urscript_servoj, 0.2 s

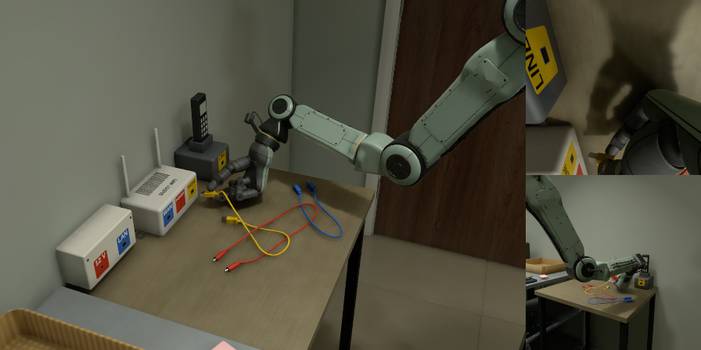R joints 17 23 74 45 -90 118, 702 14 828, 57 81 -16, -29 1 -96, 0, tips 22 44 149, 21 70 150, 8 54 75, -13 52 68. Torso joints 631. Base. Camera 133 1035 1608, 34 -78 -53, -92 -40 0
servoj([0.3048, 0.4001, 1.2836, 0.7866, -1.5766, 2.0660])
rq_move(255)
set_thumb([0.022, 0.044, 0.149])
set_index([0.021, 0.070, 0.150])
set_middle([0.008, 0.054, 0.075])
set_ring([-0.013, 0.052, 0.068])
set_torso([0.631])
set_base([0.000, 0.000, 0.0000])

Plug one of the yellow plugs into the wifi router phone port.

servoj([0.2902, 0.3856, 1.3047, 0.7606, -1.5085, 2.0153])
set_thumb([0.023, 0.052, 0.147])
set_index([0.023, 0.060, 0.147])
set_base([0.000, 0.000, 0.0001])
